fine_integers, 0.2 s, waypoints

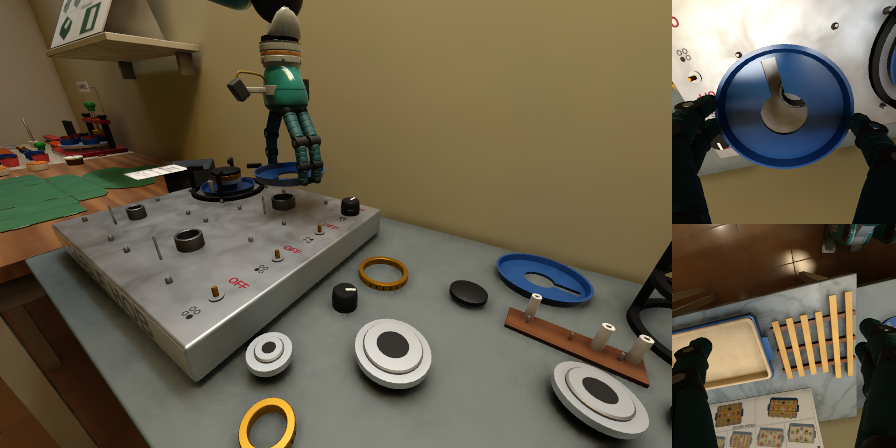R 237 -434 274, 0 0 -100, 0 100 0, 126, tips 0 -75 146, 12 74 147, -12 74 147. L 436 443 129, 0 0 -100, 13 99 0, 115, tips 0 67 146, 12 -65 147, -12 -65 147. Base. Head 45 26. Camera 173 65 239, 63 64 -44, 71 -71 0
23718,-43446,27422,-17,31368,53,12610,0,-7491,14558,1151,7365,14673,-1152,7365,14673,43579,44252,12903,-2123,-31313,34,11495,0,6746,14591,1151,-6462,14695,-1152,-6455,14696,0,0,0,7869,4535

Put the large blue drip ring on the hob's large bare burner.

23744,-43463,27408,-17,31373,42,12610,0,-7487,14560,1152,7360,14675,-1152,7360,14675,42783,45485,11393,-2125,-31287,14,10000,0,5834,14763,1151,-5779,14820,-1152,-5767,14824,-4,7,-1,7844,4528
